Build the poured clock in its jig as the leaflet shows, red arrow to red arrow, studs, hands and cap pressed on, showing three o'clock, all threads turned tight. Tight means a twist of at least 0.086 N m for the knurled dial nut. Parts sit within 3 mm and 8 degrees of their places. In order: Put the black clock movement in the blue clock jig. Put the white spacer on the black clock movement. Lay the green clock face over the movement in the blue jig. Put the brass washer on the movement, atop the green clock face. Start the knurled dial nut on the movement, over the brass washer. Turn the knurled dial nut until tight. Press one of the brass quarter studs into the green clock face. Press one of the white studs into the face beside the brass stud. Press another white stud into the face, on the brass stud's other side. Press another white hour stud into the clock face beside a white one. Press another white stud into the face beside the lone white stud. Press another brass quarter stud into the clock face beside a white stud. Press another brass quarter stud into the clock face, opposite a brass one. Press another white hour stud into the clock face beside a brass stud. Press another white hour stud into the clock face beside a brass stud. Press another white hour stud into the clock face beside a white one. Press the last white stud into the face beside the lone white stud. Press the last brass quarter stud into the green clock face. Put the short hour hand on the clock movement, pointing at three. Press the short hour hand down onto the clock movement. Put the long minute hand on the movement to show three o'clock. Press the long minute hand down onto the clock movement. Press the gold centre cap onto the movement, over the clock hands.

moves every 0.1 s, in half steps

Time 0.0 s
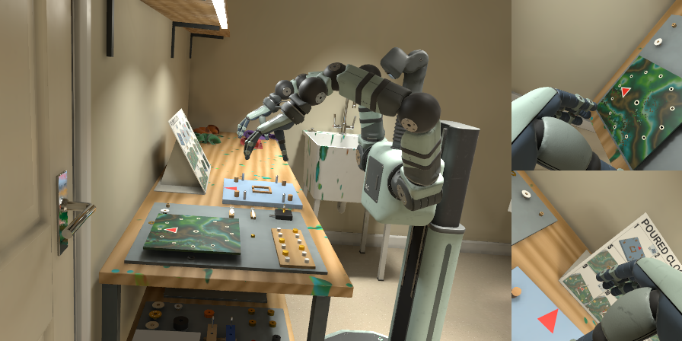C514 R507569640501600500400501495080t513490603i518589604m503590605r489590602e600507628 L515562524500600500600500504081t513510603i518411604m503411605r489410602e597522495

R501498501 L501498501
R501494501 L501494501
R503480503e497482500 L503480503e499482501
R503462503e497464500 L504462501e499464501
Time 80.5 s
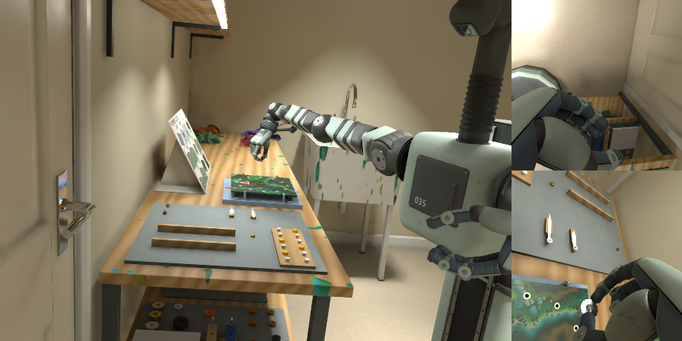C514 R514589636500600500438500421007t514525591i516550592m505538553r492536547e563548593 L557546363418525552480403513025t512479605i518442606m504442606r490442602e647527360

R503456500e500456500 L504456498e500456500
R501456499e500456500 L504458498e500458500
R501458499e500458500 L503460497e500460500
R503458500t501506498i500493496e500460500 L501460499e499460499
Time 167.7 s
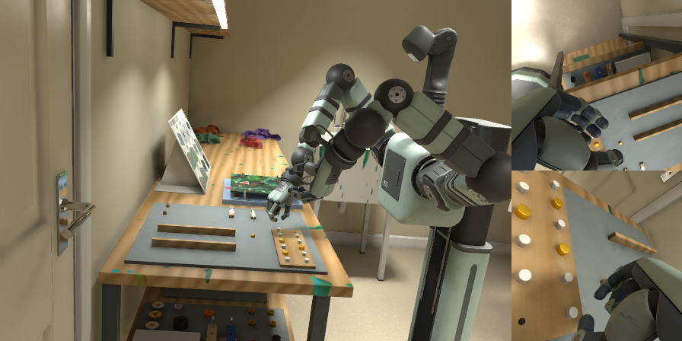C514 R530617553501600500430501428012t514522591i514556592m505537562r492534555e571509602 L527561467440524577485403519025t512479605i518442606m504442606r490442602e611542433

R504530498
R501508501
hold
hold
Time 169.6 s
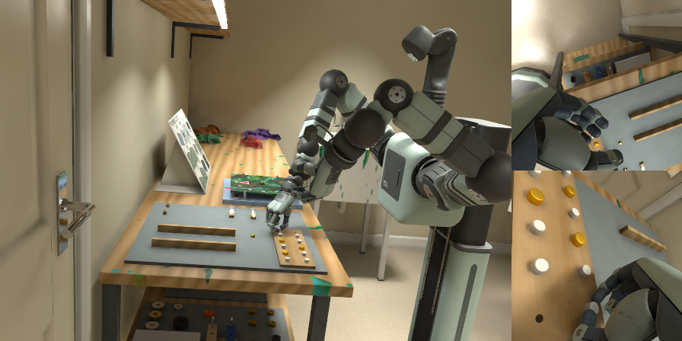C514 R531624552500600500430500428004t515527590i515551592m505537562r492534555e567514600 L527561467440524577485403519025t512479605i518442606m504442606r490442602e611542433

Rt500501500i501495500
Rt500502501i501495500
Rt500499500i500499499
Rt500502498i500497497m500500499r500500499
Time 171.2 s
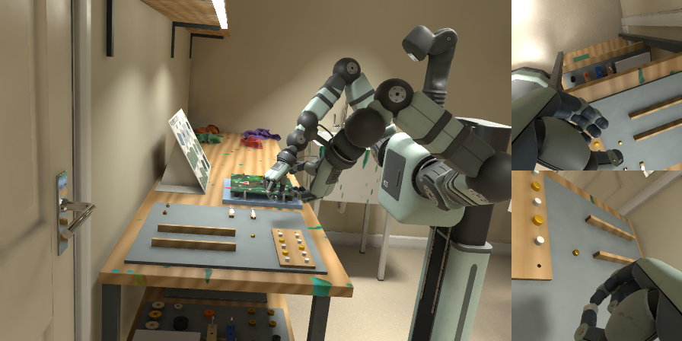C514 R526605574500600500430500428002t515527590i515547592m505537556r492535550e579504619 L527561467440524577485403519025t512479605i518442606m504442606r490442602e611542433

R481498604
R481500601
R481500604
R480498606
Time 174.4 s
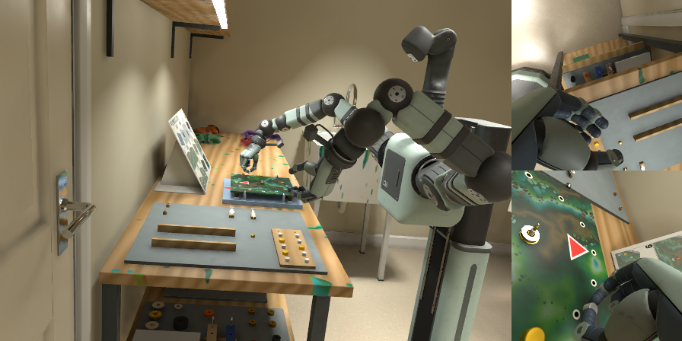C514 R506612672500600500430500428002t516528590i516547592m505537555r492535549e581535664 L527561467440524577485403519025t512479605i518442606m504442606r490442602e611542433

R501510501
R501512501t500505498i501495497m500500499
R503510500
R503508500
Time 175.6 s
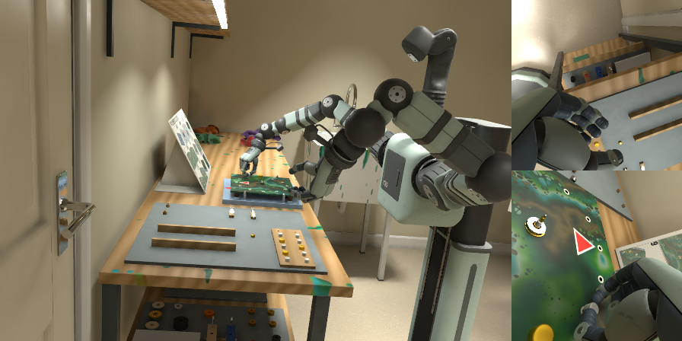C514 R506615672500600501430500428002t515528590i515547592m505537555r492535549e580537664 L527561467440524577485403519025t512479605i518442606m504442606r490442602e611542433

R503508500t503523485i505479483m500500499r499500499
R506512500
R506516500r500501498
R504518501i505478483m500501499
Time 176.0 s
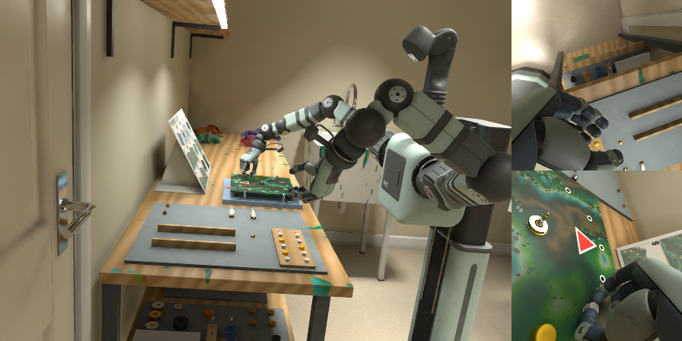C514 R506616672499600501430500428001t515528590i516548592m505537554r491536547e580537664 L527561467440524577485403519025t512479605i518442606m504442606r490442602e611542433

R504516501t504522486
hold
R503504500
R503500500
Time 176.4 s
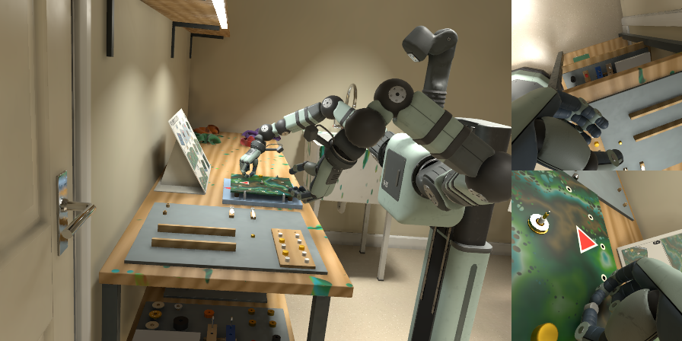C514 R506616672499600500430500428002t515528590i516548592m505538553r492536547e580538664 L527561467440524577485403519025t512479605i518442606m504442606r490442602e611542433

R503498500
hold
hold
R503498500t502513493i503488492
Rt500500499i500499500
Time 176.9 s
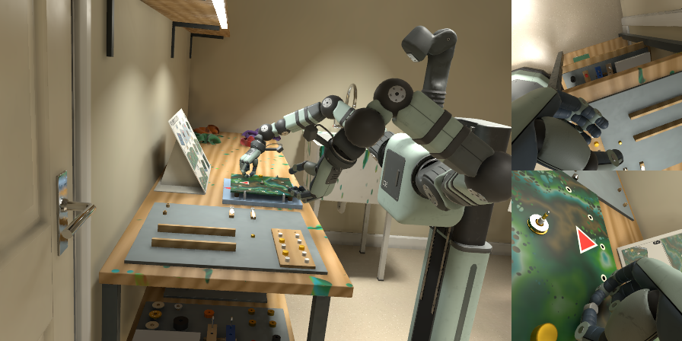C514 R506616672500600500430500428002t515528590i515547593m505538553r492536547e580537664 L527561467440524577485403519025t512479605i518442606m504442606r490442602e611542433

R503496500t500499500i500501500
R501490499t500499500
R504472493t500499500i500501500
R508452480
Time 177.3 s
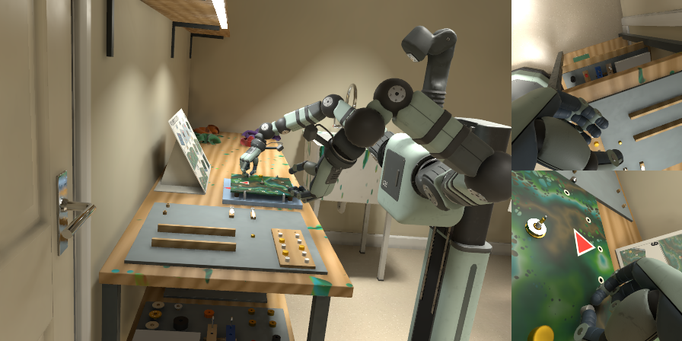C514 R506614671500600500430500428004t515527590i515548593m505538553r492536547e581536664 L527561467440524577485403520025t512479605i518442606m504442606r490442602e611542433

R517450448t500497500i500505499m500499504r500499503
R526458421t499494501i499508499m500498506r500498505
R529474405t499495500m500499506r500498506e524440473
R532490399t500498500m500500505r500499505
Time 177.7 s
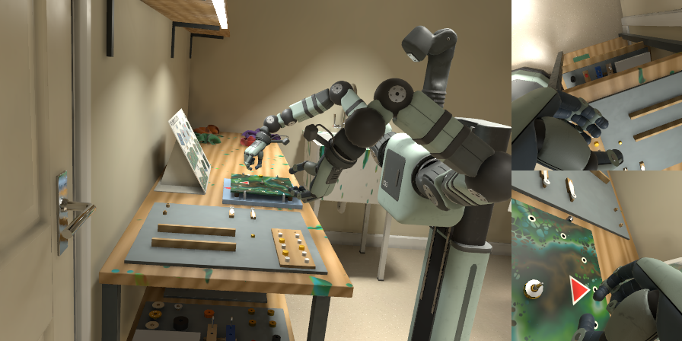C514 R511605656499600501430500428011t514522591i514555592m505536558r492534552e586522659 L527561467440524577485403519025t512479605i518442606m504442606r490442602e611542433

R532498397
R530500398m500500502r500500502
R530498398
R532498399m500500501
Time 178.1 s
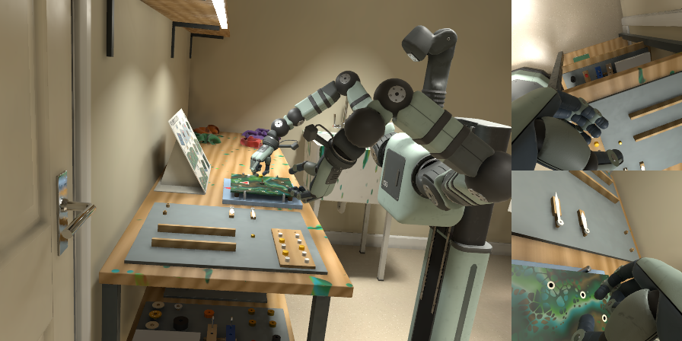C514 R517605633500600501430500428012t515522591i514557592m505537562r492534555e589513652 L527561467440524577485403519025t512479605i518442606m504442606r490442602e611542433

R532498397
R530500398
R532500399e493482466
R532500399
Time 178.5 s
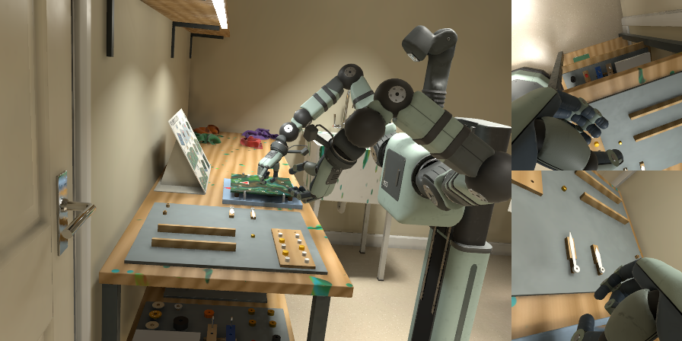C514 R523605613500600501430501428012t515522591i514557592m505537562r492534555e588507644 L527561467440524577485403519025t512479605i518442606m504442606r490442602e611542433

R530498398
R530498398
R532500399
R533500398
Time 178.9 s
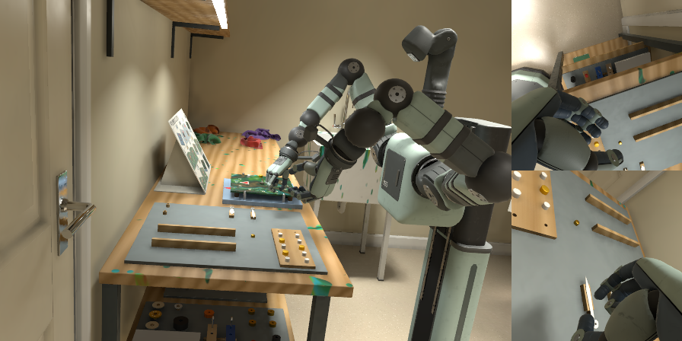C514 R531605588500600501430501428012t515522591i514557592m505537562r492534555e585503631 L527561467440524577485403519025t512479605i518442606m504442606r490442602e611542433

R533498398497500500500
R532498399
R531500401
R531502401
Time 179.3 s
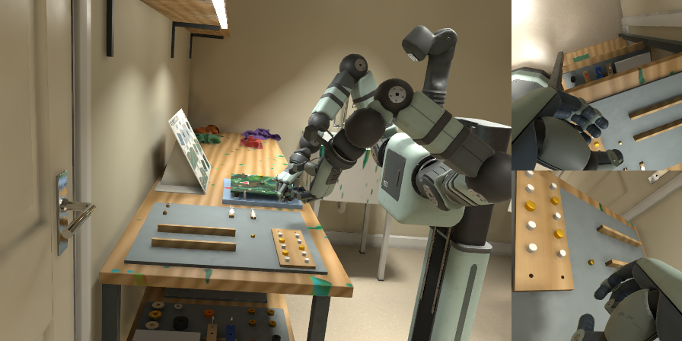C514 R537605565500600501430500428012t515522591i514557592m505537562r492534555e584500613 L527561467440524577485403519025t512479605i518442606m504442606r490442602e611542433

R529510405
R527522414
R521538435
R514548458
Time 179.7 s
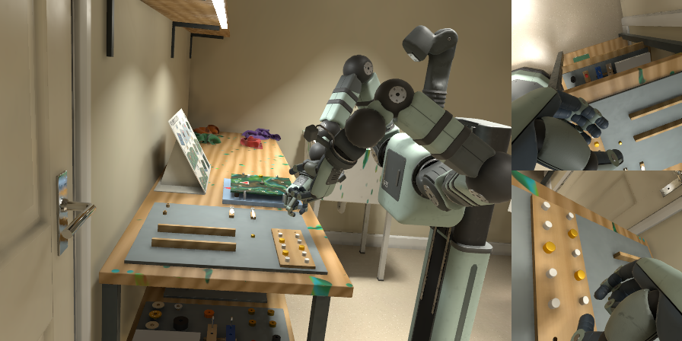C514 R543610546500600501430500428012t515522591i514557592m505537562r492534555e582502595 L527561466440524577485403519025t512479605i518442606m504442606r490442602e611542433

R509552478
R505548491
R503528500
R501508501
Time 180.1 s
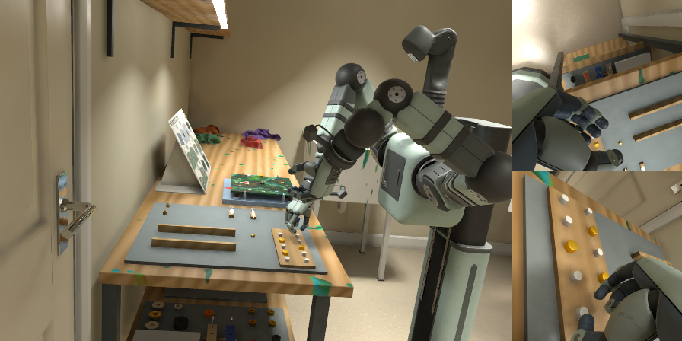C514 R544620543500600500430500428012t515522591i514557592m505537562r492534555e576508588 L527561467440524577485403519025t512479605i518442606m504442606r490442602e611542433

hold
hold
hold
hold
R502498504
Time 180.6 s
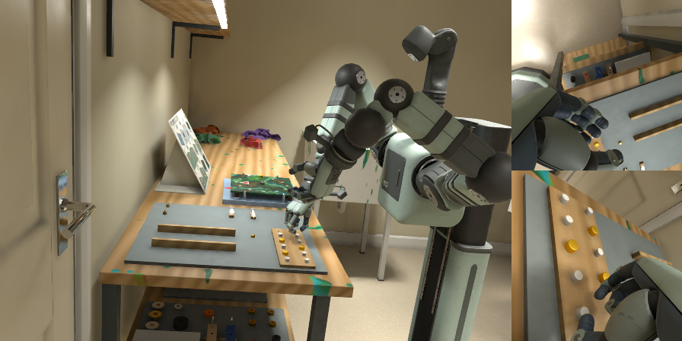C514 R544620543500600500430500428012t515522591i514557592m505537562r492534555e576508588 L527561467440524577485403519025t512479605i518442606m504442606r490442602e611542433

R500498506
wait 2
R501500501
hold
R501504501
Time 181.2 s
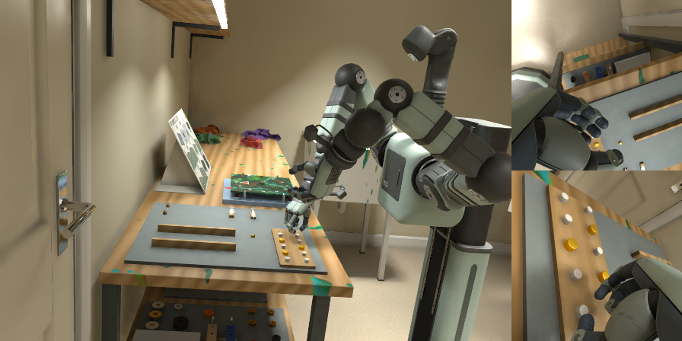C514 R544620543500600500430500428012t515522591i514557592m505537562r492534555e576508588 L527561467440524577485403519025t512479605i518442606m504442606r490442602e611542433

R501510501
R501514501t500503500i501496500
R501516501t500505500i501495500e479516505
R501512501i501495500
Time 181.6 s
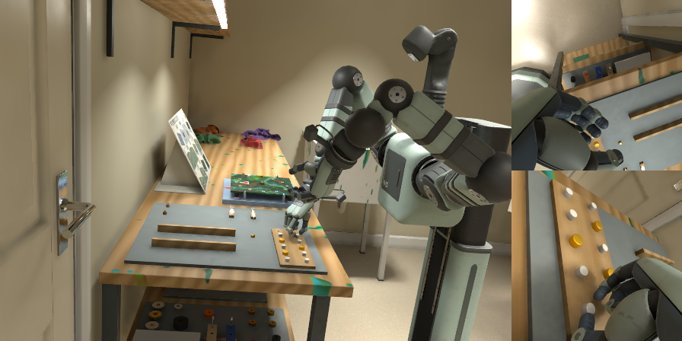C514 R544623543500600501430500428008t515524591i515554592m505537562r492534555e573511588 L527561467440524577485403519025t512479605i518442606m504442606r490442602e611542433

Ri500495500
Ri500495500
Rt500501500i500495500
hold
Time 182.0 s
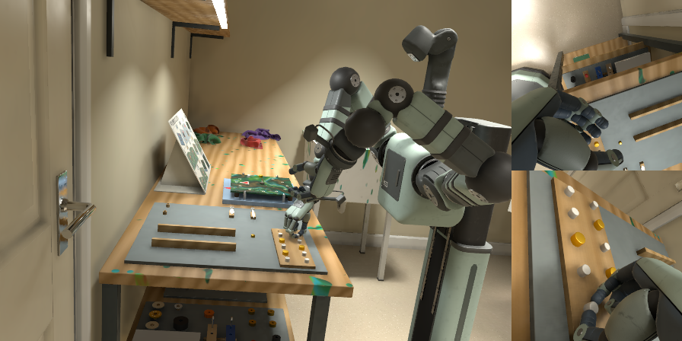C514 R544624543500600500430500428003t515527591i515549592m505537562r492534555e572511589 L527561467440524577485403519025t512479605i518442606m504442606r490442602e611542433

Rt500500499i500498498
Rt501503498i501496497m500500498r500500498
Rt501506497i501495496m500500497
Rr500500498
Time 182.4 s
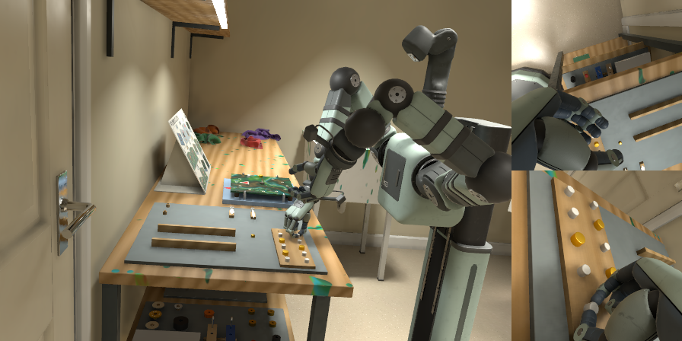C514 R543624543500600500430500428002t515527590i515547591m505537560r492534554e572511589 L527561467440524577485403519025t512479605i518442606m504442606r490442602e611542433

R503494503t500507498i501494498m500500497r500500498
R503482503r500500498
R503464503m500500497r500500498
R503444503t501506497i501493496r500500498
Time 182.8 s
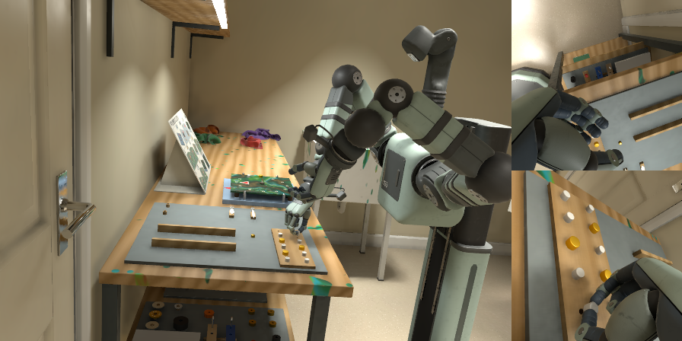C514 R544620543500600500430500428002t514528590i515547592m505537557r492534551e575508590 L527561467440524577485403519025t512479605i518442606m504442606r490442602e611542433

R501432520
R497432551m500500498r500500498
R493448580
R491472600m500500498r500501498
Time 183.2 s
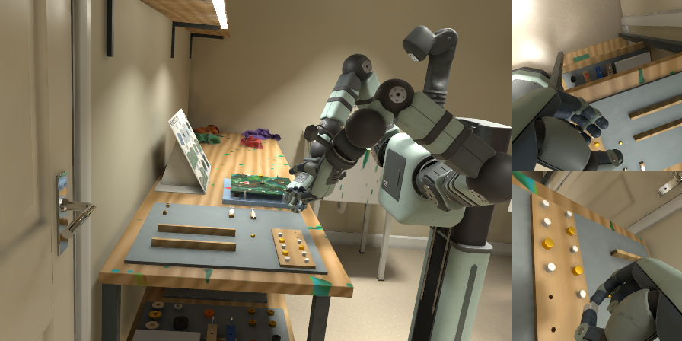C514 R543606553500600500430500428002t515527590i515547592m506537555r492534549e583500604 L527561467440524577485403519025t512479605i518442606m504442606r490442602e611542433

R490490610
R490498612
R490498612m500501499r500501499
R491500611
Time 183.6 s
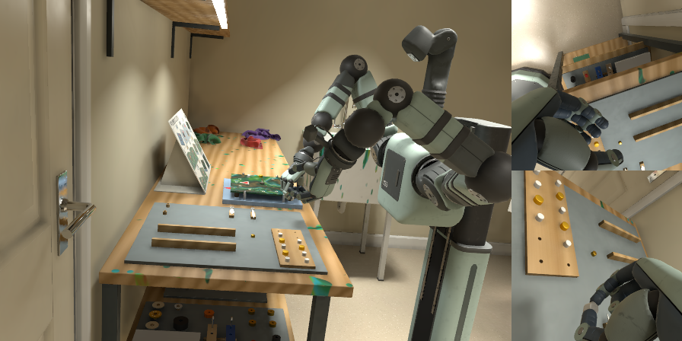C514 R540605577500600500430500428002t515527590i515547592m506537554r492535548e587501627 L527561467440524577485403519025t512479605i518442606m504442606r490442602e611542433

R491500611
R491500611
R491500611
R491500611
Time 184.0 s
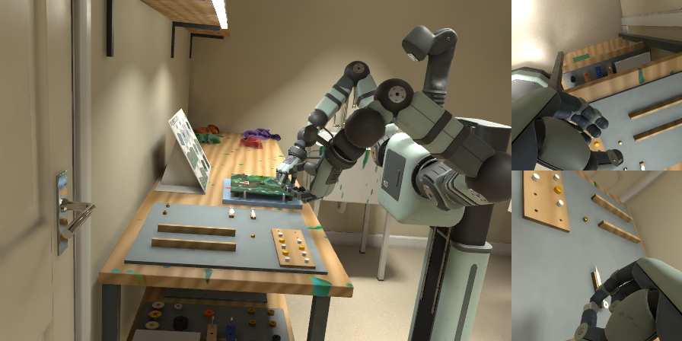C514 R538605601500600499430499428002t515527590i515547592m506538553r492536547e595505646 L527561467440524577485403519025t512479605i518442606m504442606r490442602e611542433

R491498611
R490500610501500499500e526514531
R490500610e506502505
R490500610e489494488
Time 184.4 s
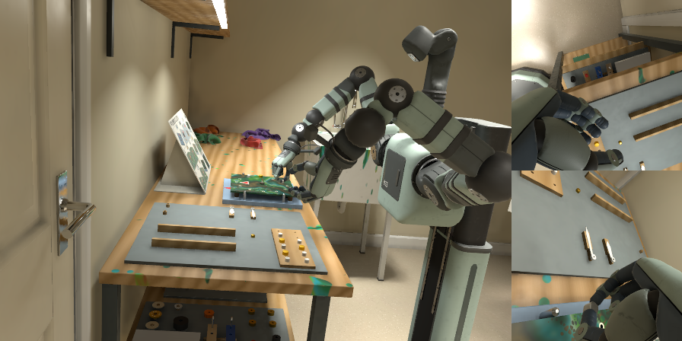C514 R535605625500600499431500428002t515527590i515547592m506538553r492536547e601508653 L527561467440524577485403519025t512479605i518442606m504442606r490442602e611542433

R491500608e477498487
R491498608e469508493
R491498611e463516502
R491500611e470530518
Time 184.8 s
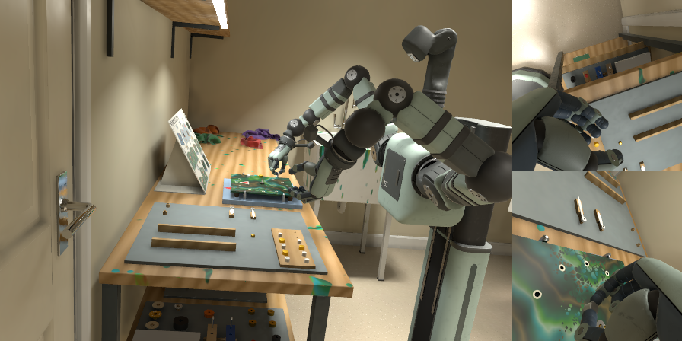C514 R533605649500600500431500428002t515527590i515547592m506538553r492536547e595509651 L527561467440524577485403519025t512479605i518442606m504442606r490442602e611542433

R492506604
R493512594
R495520574
R497530548
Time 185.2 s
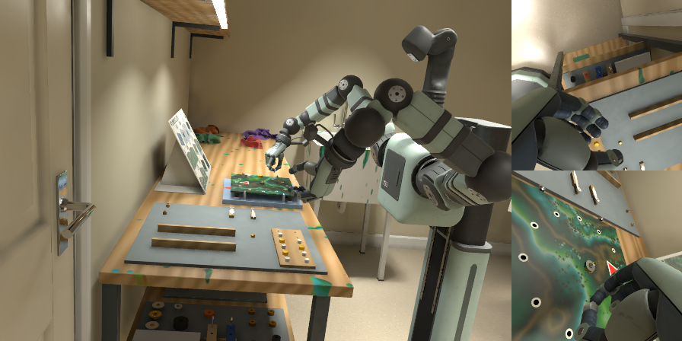C514 R531608670500600499430500428002t515527590i515547592m506538553r492536547e593519660 L527561467440524577485403519025t512479605i518442606m504442606r490442602e611542433

R498526526
hold
R500500500
hold
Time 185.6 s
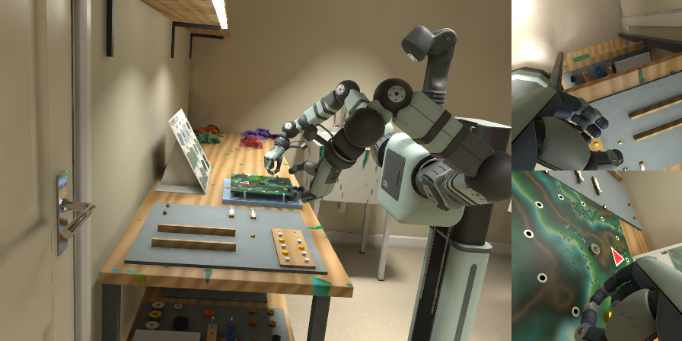C514 R530611673500600500430500428002t515527590i515547592m506538553r492536547e592522662 L527561467440524577485403519025t512479605i518442606m504442606r490442602e611542433

hold
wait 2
R503498497
hold
hold
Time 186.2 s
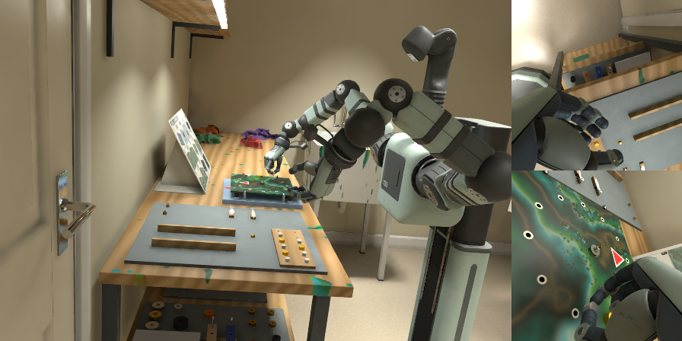C514 R530611673500600500430500428002t515527590i515547592m506538553r492536547e592522662 L527561467440524577485403519025t512479605i518442606m504442606r490442602e611542433

hold
R503506500501498499500
R503512500503498494500
R501514499
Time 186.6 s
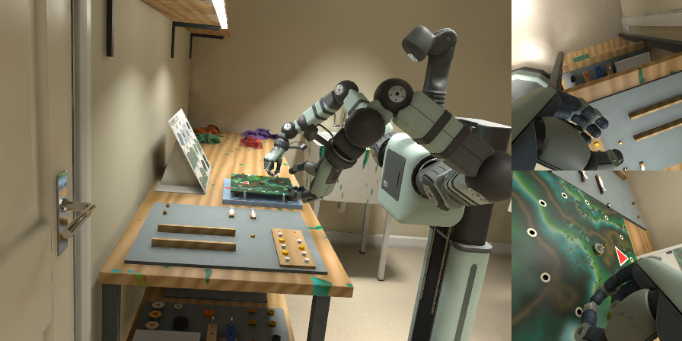C514 R530613673503600501431503428002t515527590i515547592m506538553r492536547e591523662 L527561467440524577485403519025t512479605i518442606m504442606r490442602e611542433

R501512499
R503510500
R503506500
R503504500
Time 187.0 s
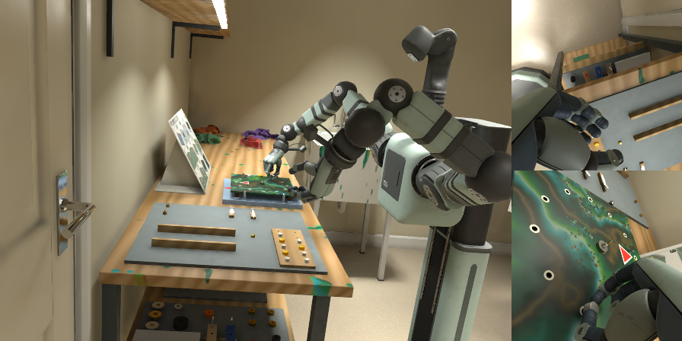C514 R530615673503600501431503428002t515527590i515547592m506538553r492536547e590524662 L527561467440524577485403519025t512479605i518442606m504442606r490442602e611542433

hold
hold
R503502500t502508496i502492495
R504504501t502515492i503485490m500500501r500500501
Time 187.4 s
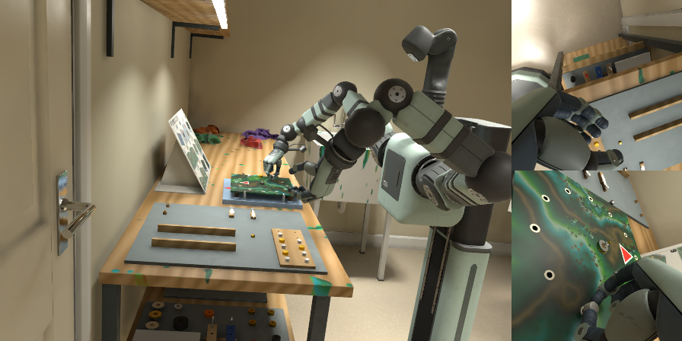C514 R530615673503600501431503428002t515528590i516547592m506538553r492536547e590524662 L527561467440524577485403519025t512479605i518442606m504442606r490442602e611542433

R506508500t504522486i505480484
R506512500
R506516500t504523486i505479483m500500499r500500499
R506518500i505479484
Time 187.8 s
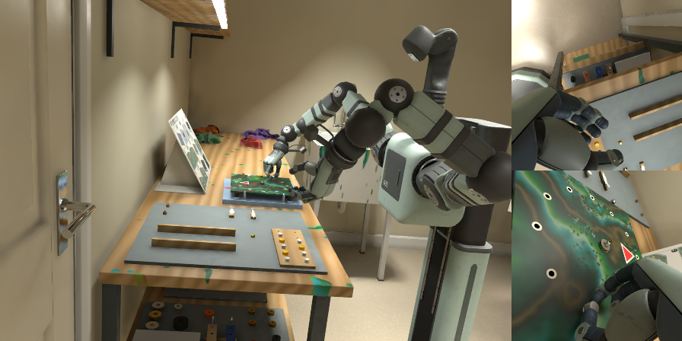C514 R530616673502600501431502428002t515528590i515547592m506538553r492536547e589524662 L527561467440524577485403519025t512479605i518442606m504442606r490442602e611542433

R506516500
hold
R503506500
R503500500
hold
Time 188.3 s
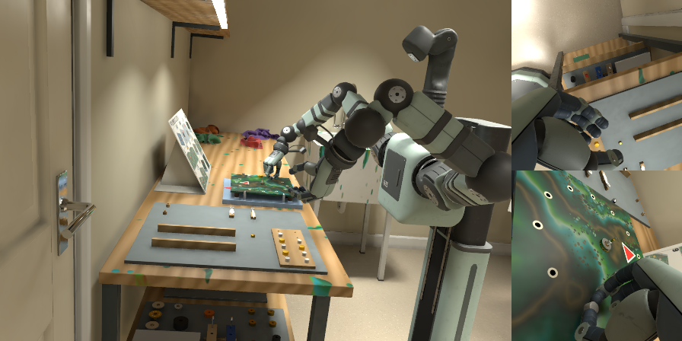C514 R530617673503600501431503428002t515528590i515547592m506538553r492536547e589525662 L527561467440524577485403519025t512479605i518442606m504442606r490442602e611542433

R503500500
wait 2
R503498500t502512494i503488493
Rt500500499i500499500
R503496500t500499500i500501500
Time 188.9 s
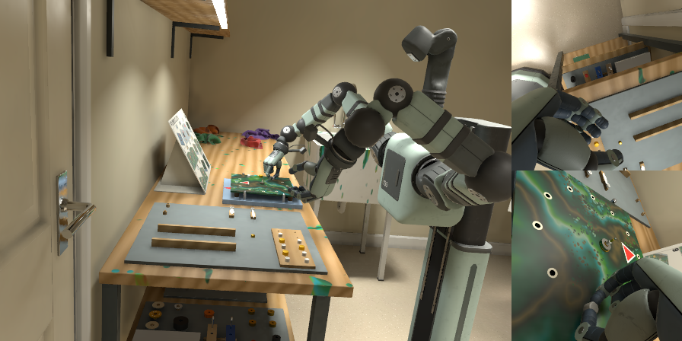C514 R530616673503600501431503428002t515528590i515547592m506538553r492536547e589524662 L527561467440524577485403519025t512479605i518442606m504442606r490442602e611542433

R501490499t500499500
R502472491t500499500i500501500
R502454480t500501500
R503450452t500497500i499505500m500499503r500499503
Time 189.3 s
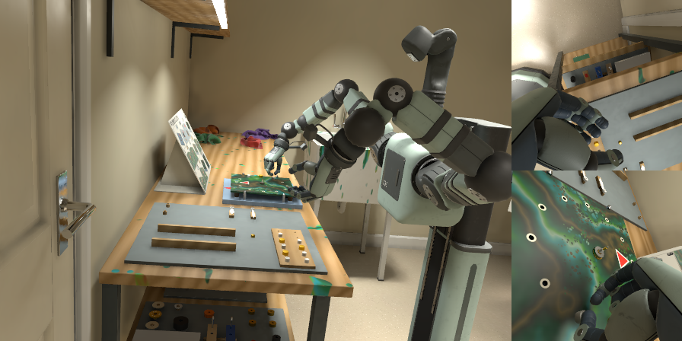C514 R530611671503600501431503428004t515526591i515549592m506538553r492536547e591520660 L527561467440524577485403520025t512479605i518442606m504442606r490442602e611542433

R503458422t500494501i499508500m500500505r500499504
R501474404t500495500i499507499m500500505r500499504
R502490397499500501500t500498500m500500505r500499505
R502496397m500500504r500499504
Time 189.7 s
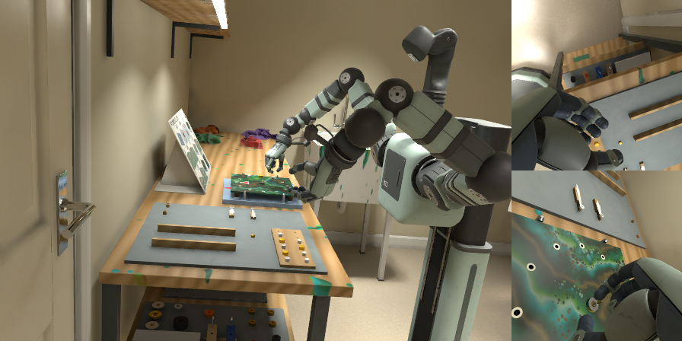C514 R531605651502600501431502428012t514522591i514556592m506537559r492534552e591510649 L527561467440524577485403519025t512479605i518442606m504442606r490442602e611542433

R502498397t500501500m500499504r500499503
R502500397r500500502
R502500397
R502500397499500501500
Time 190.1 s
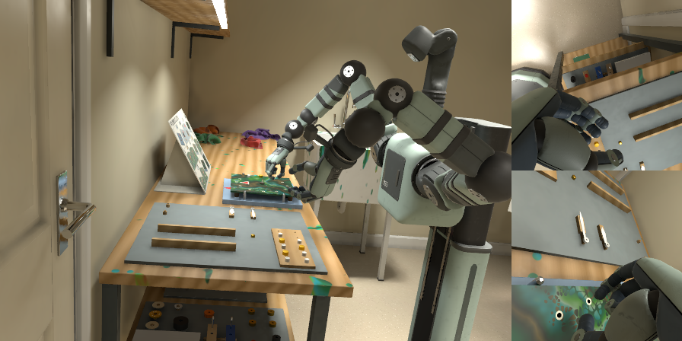C514 R531605628502600501431502428011t514522591i514557591m506536562r492534555e589504638 L527561467440524577485403519025t512479605i518442606m504442606r490442602e611542433

R502498397
R502498397e489486452
R502500397
R502498397499500501500
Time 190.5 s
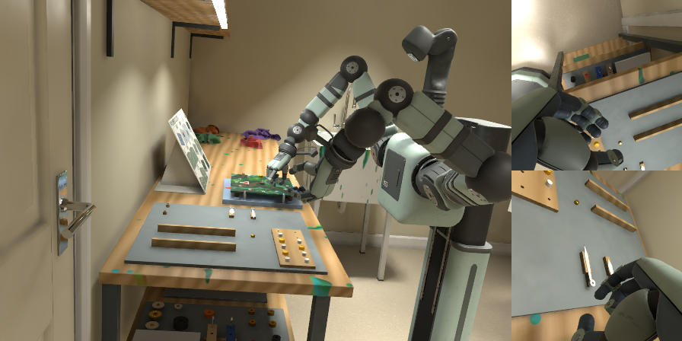C514 R531605605502600501431502428011t514523591i514557591m506536562r492534555e587501627 L527561467440524577485403519025t512479605i518442606m504442606r490442602e611542433

R502498397
R504498398
R504498398499500501500
R504500398
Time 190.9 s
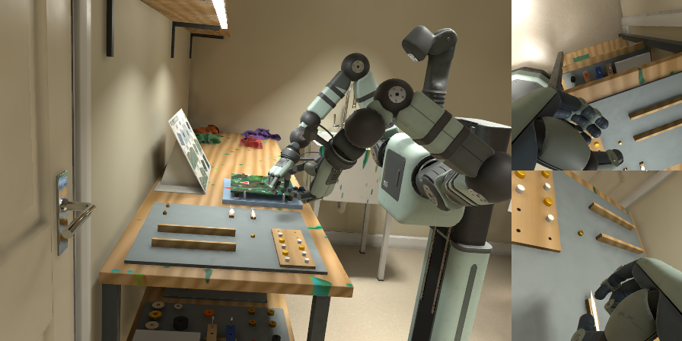C514 R531605582501600501431501428011t514523591i514557591m506536562r492534555e584499611 L527561467440524577485403519025t512479605i518442606m504442606r490442602e611542433

R502500397
R501498398499500501500
R502502399
R502512405e485518454
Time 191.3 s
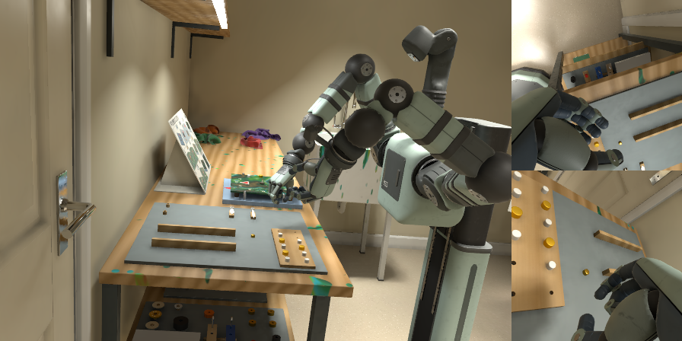C514 R531605562501600501431501428011t514523591i514557591m506536562r492534555e585501595 L527561467440524577485403519025t512479605i518442606m504442606r490442602e611542433

R503524416499500501500e468524479
R501536439e458532486
R501546460e453536490
R502550477e457538488
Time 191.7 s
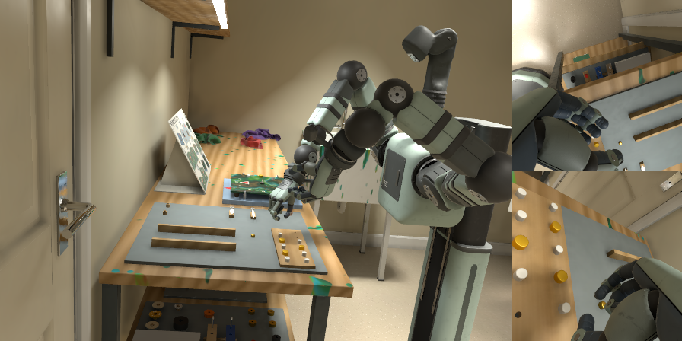C514 R531612545501600500431501428011t514523591i514557591m506536562r492534555e576507591 L527561467440524577485403519025t512479605i518442606m504442606r490442602e611542433

R501546490
R503528497
R501508501
hold
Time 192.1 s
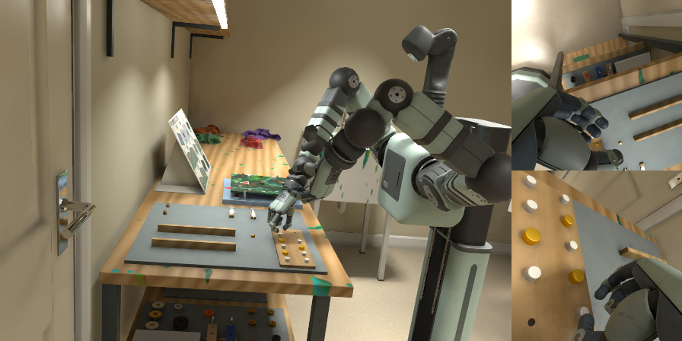C514 R531620542500600500431500428011t514523591i514557591m506536562r492534555e572511589 L527561467440524577485403519025t512479605i518442606m504442606r490442602e611542433

hold
hold
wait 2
R502498504
hold
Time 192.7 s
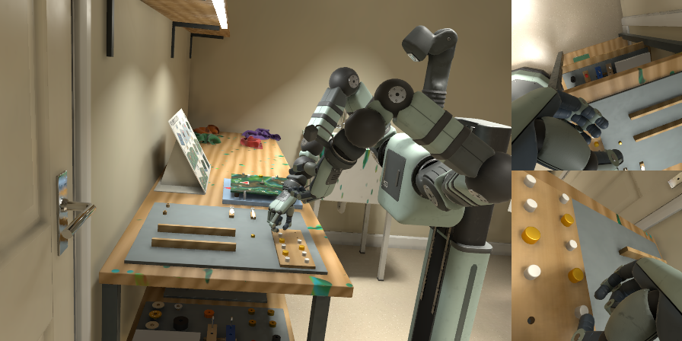C514 R531620543500600500431500428011t514523591i514557591m506536562r492534555e572511589 L527561467440524577485403519025t512479605i518442606m504442606r490442602e611542433

hold
hold
R501506501
R500514500t500501500i500498500
R500516500t500505500i501495500
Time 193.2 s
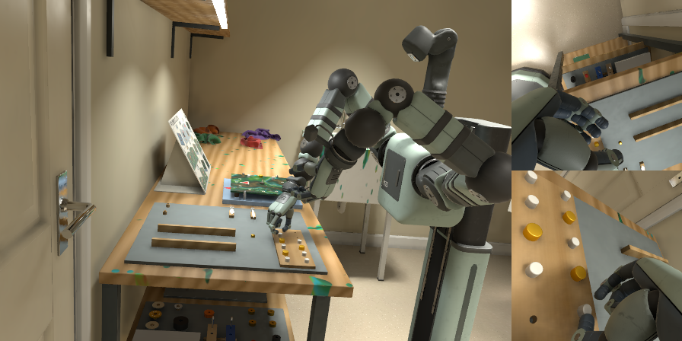C514 R531622542500600500431500428010t514523591i514556592m506536562r492534555e571513589 L527561467440524577485403519025t512479605i518442606m504442606r490442602e611542433

R501514501
R503508503i500495500
R503502503i500495500
Ri500495500
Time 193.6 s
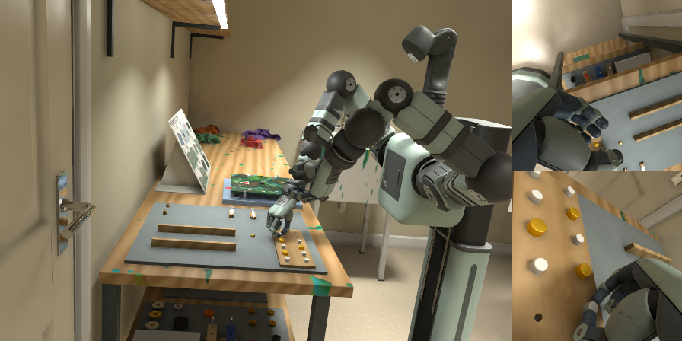C514 R531623543500600500431500428003t514527591i515550592m506536562r492534555e570514588 L527561467440524577485403519025t512479605i518442606m504442606r490442602e611542433

Rt500496500i501495500
Rt500499499i500499499
Rt501503498i501498498m500500498r500500499
Rt501506497i501496497m500500497r500500497
